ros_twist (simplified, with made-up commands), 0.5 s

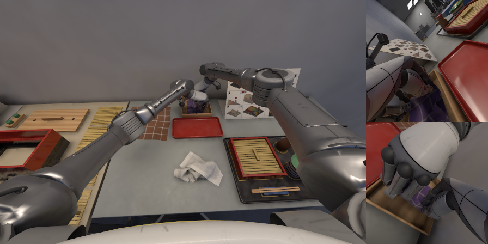R 818 -167 878, 20 -24 -95, 6 97 -23, 0, tips 17 43 134, 26 58 136, 6 58 135, -11 51 132. L 719 -165 877, 15 -24 -96, 5 97 -24, 0, tips 17 -41 135, 25 -57 136, 7 -57 136, -11 -52 131. Base. Head -3 50. Camera 135 -5 1454, 64 -3 -77, -5 -100 0

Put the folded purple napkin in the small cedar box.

right_twist: {linear: {x: -0.003, y: -0.029, z: -0.018}, angular: {x: -0.02, y: 0.00, z: 0.00}}
right_gripper: {position: 0.000}
right_thumb: {thumb_x: 0.000, thumb_y: 0.000, thumb_z: 0.000}
right_index: {index_x: 0.000, index_y: 0.000, index_z: 0.000}
right_middle: {middle_x: 0.000, middle_y: 0.000, middle_z: 0.000}
right_ring: {ring_x: 0.000, ring_y: 0.000, ring_z: 0.000}
left_twist: {linear: {x: -0.002, y: -0.027, z: -0.019}, angular: {x: 0.00, y: 0.00, z: 0.00}}
left_gripper: {position: 0.000}
left_thumb: {thumb_x: 0.000, thumb_y: 0.000, thumb_z: 0.000}
left_index: {index_x: 0.000, index_y: 0.000, index_z: 0.000}
left_middle: {middle_x: 0.000, middle_y: 0.000, middle_z: 0.000}
left_ring: {ring_x: 0.000, ring_y: 0.000, ring_z: 0.000}
cmd_vel: {linear: {x: 0.000, y: 0.000}, angular: {z: 0.000}}
head: {pan: 0.00, tilt: 0.00}
